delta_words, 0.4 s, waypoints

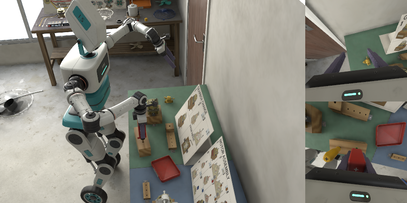R -117 1312 1321, -1 100 -1, 18 0 -98, 42. L 90 1177 1858, 53 85 -1, -3 0 -100, 90. Base. Camera 1456, -3 63 77, 100 4 0

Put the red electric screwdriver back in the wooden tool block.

R left 1 open 20 L right 0 B500500500
